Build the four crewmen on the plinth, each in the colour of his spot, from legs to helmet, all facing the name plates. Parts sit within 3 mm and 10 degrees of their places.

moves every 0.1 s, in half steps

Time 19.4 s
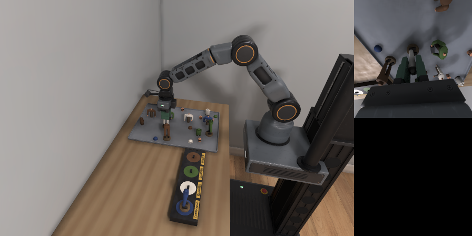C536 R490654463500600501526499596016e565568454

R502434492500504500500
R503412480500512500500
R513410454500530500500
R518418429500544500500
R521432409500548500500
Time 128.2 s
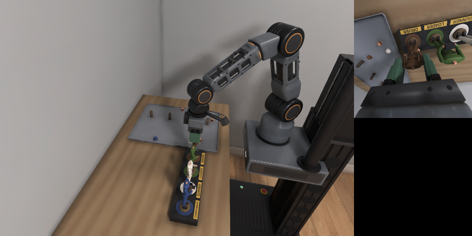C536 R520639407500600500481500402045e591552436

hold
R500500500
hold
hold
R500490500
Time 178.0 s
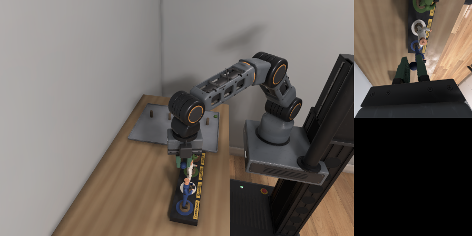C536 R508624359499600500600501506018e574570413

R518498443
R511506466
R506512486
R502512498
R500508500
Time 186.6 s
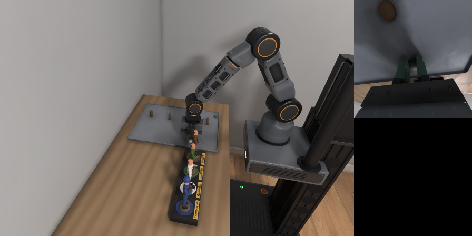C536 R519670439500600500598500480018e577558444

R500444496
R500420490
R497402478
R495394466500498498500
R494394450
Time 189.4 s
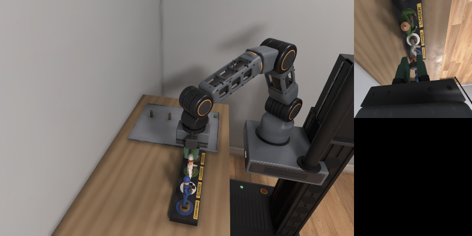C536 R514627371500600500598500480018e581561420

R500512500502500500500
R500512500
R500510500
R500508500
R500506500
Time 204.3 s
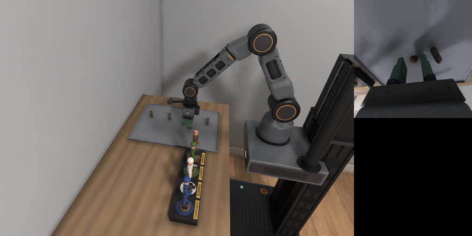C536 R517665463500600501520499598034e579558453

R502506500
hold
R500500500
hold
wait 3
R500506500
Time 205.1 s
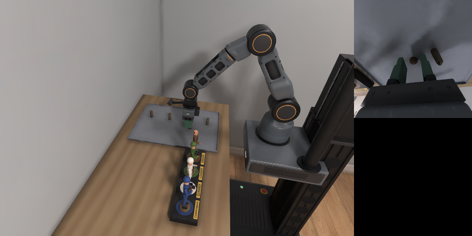C536 R518666463500600501520499598034e578558453

R500512500
R500514498
R500514498
R500512500
R500510500
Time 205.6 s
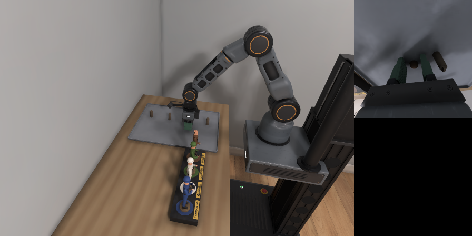C536 R517670463500600501520499598034e576559454

R500508500
hold
hold
R500500500
hold
hold
R500500500500500500466
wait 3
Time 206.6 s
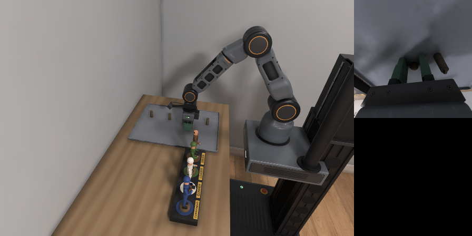C536 R517671463500600501520499598025e575560454

hold
hold
hold
hold
R500490500
R500474498
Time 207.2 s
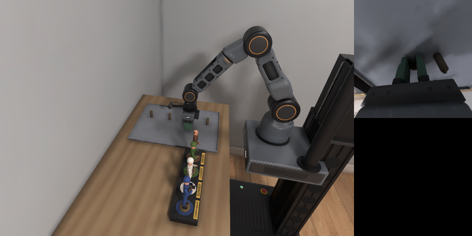C536 R517670463500600501520499598018e576560454

R500454488
R499434472
R500422452
R502422434
R500424422
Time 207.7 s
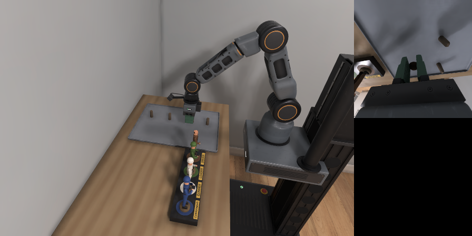C536 R518652453500600501520499598018e587553449

R497426416
R499432414
R499434410
R501438408
R499444408
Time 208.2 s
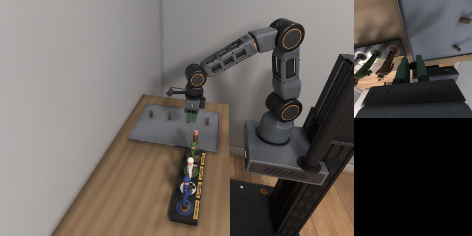C536 R518633428500600501520499598018e595551442

R499454414
R500466426
R500480440
R501494456
R499504472
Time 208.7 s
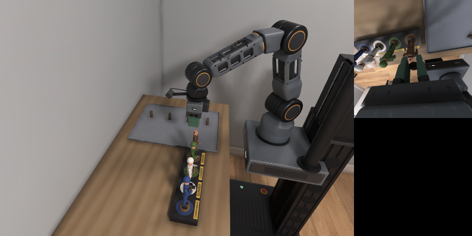C536 R518625409500600501520499598018e594551438

R500512488
R500512498
hold
hold
hold
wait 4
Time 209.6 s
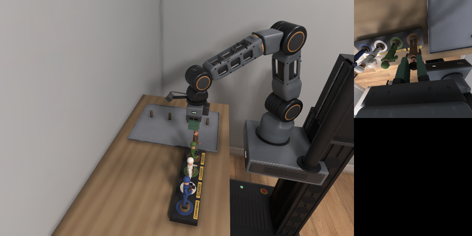C536 R518626408500600501520499598018e593551437

R500504500
R498510502500500502500
R498512502
R500512500
R500510500
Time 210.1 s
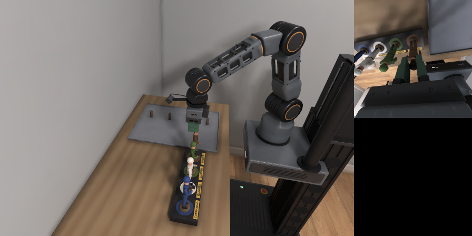C536 R518629408499600501520500598018e593552437

R500508500
R500506500
R500506500
R500506500
R500504500
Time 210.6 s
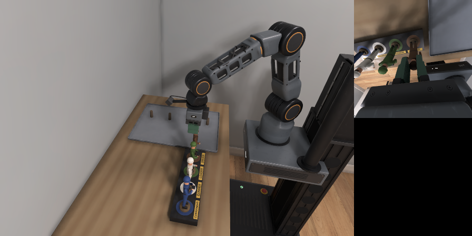C536 R518631408499600501520500598018e592552437

hold
hold
hold
R500502502500500500522
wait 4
R500500500
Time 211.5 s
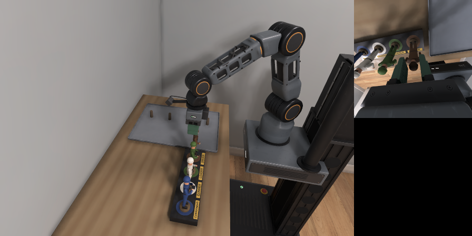C536 R518631408499600501520500598034e592552437

hold
hold
R500488500
R500470500
R508446502
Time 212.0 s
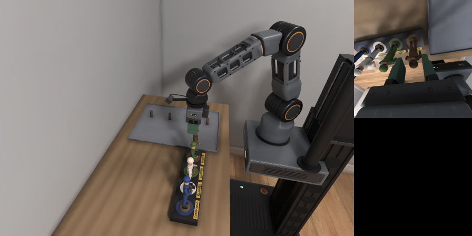C536 R518628408499600501520500598040e593552437

R520424505
R540410513
R563412520
R577420524500500498500
R583436525
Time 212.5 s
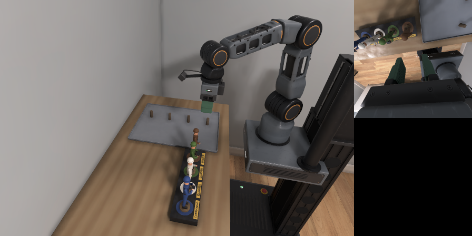C536 R531605412499600500520500598040e610547443

R577456524
R567476520
R546494515
R524508509500500496500
R510512504
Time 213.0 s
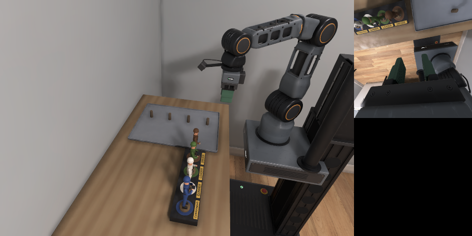C536 R547600417500600500520500598040e624547449

hold
hold
hold
hold
hold
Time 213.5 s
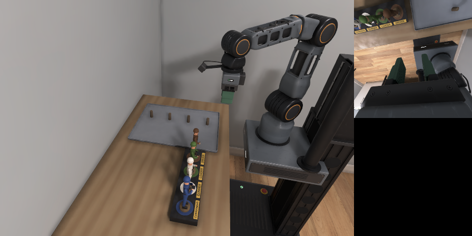C536 R547601417501600500520500598040e624547449

hold
hold
hold
hold
hold
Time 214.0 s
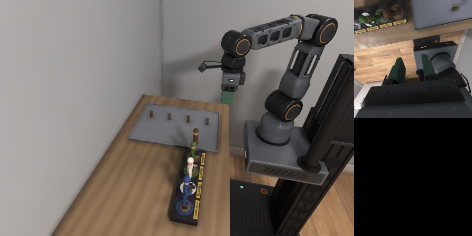C536 R547601417501600500520500598040e624547449

done
